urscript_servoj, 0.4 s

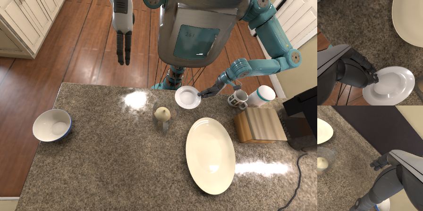R joints 10 124 19 123 107 -61 43, 395 -318 372, 0 0 -100, 100 0 0, 96, tips 15 -12 123, 21 106 124, 4 106 125. L joints 63 45 -78 126 -113 66 0, 375 43 85, 18 -89 -42, 8 -41 91, 0, tips 16 -41 124, 22 -54 125, 3 -53 125. Torso joints 385. Camera 763 -258 708, -44 11 -89, 0 99 13
servoj([0.1715, 2.1722, 0.3296, 2.1452, 1.8755, -1.0650, 0.7586]) # right
rq_move(0) # right
set_thumb([0.015, -0.012, 0.123]) # right
set_index([0.021, 0.106, 0.124]) # right
set_middle([0.004, 0.106, 0.125]) # right
servoj([1.1058, 0.7923, -1.3658, 2.2036, -1.9786, 1.1482, -0.0087]) # left
rq_move(255) # left
set_thumb([0.016, -0.041, 0.124]) # left
set_index([0.022, -0.054, 0.125]) # left
set_middle([0.003, -0.053, 0.125]) # left
set_torso([0.385])

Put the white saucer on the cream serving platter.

servoj([1.1049, 0.7947, -1.3623, 2.2028, -1.9774, 1.1434, -0.0072]) # left
set_thumb([0.019, -0.074, 0.107]) # left
set_index([0.019, -0.033, 0.115]) # left
set_middle([0.005, -0.043, 0.120]) # left
